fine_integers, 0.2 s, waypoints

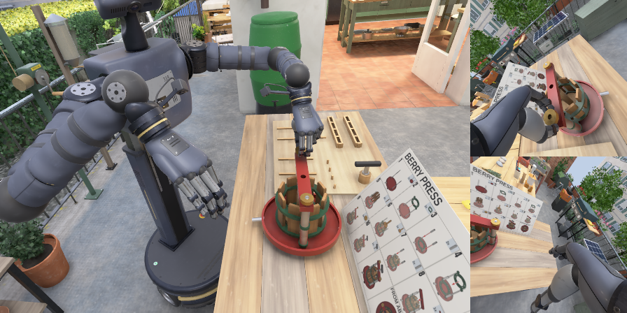R 538 -290 386, 0 0 -100, 100 0 0, 96, tips 15 -12 123, 21 106 124, 4 106 125, -13 107 122, -28 104 102. L 574 105 251, 0 0 -100, -70 72 0, 25, tips 15 -24 125, 23 -65 125, 7 -65 125, -10 -43 56, -22 -42 51. Base. Camera 842 -534 745, -51 62 -59, 81 58 -10
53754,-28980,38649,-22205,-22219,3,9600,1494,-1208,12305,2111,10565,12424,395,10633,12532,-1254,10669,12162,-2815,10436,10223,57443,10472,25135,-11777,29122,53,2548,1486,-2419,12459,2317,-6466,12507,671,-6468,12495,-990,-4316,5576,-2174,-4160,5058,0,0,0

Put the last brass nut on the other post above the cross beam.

53750,-28988,38647,-22204,-22218,0,9600,1492,-1200,12307,2112,10562,12425,393,10631,12533,-1256,10666,12164,-2816,10434,10224,57441,10466,24719,-11948,29179,123,1098,1602,-3970,12020,2186,-5626,12246,635,-5890,12276,-1002,-4340,5565,-2101,-4081,5126,9,0,-1
